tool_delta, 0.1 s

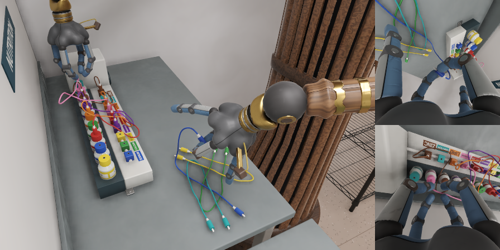R -395 509 931, 5 99 -10, -9 -9 -99, 30, tips 0 -24 179, 24 0 179, 0 25 179, -25 0 179. L 44 528 570, -51 76 40, -61 0 -79, 6, tips 0 13 161, 123 0 175, -2 -13 162, -120 0 176. Base. Camera 1562, 0 63 78, 100 -1 0

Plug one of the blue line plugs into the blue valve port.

R548534499494508499498t500500500i499500500m500498500r500500500 L458506515503484503494t500483486i506500496m501527475r500500500 B500500500
